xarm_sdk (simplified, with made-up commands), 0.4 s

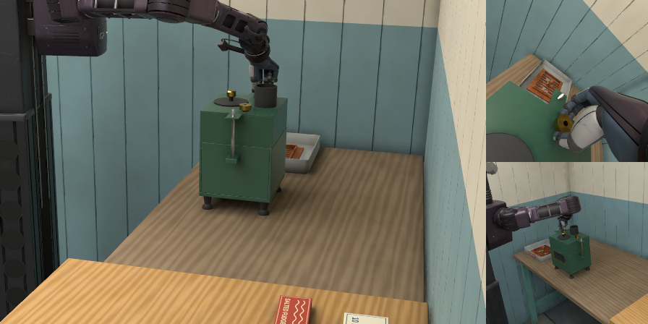R 532 -53 266, 0 0 -100, 37 93 0, 24, tips 13 21 104, 20 57 105, 6 58 105, -9 34 53, -17 33 47. Base. Camera 513 -1968 683, -1 95 -30, 100 2 3
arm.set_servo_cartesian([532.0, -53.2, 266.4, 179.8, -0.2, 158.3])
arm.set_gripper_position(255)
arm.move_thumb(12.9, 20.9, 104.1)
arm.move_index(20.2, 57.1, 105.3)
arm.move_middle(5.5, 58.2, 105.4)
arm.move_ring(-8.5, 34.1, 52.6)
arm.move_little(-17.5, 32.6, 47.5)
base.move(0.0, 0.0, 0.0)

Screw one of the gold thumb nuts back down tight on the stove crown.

arm.set_servo_cartesian([531.9, -52.8, 268.6, 179.8, -0.2, 158.3])
arm.set_gripper_position(99)
arm.move_thumb(12.8, 28.9, 102.2)
arm.move_index(19.7, 53.8, 104.5)
arm.move_middle(5.5, 54.2, 103.4)
arm.move_ring(-8.5, 34.0, 50.0)
arm.move_little(-17.3, 32.6, 44.6)
base.move(0.1, 0.0, 0.0)
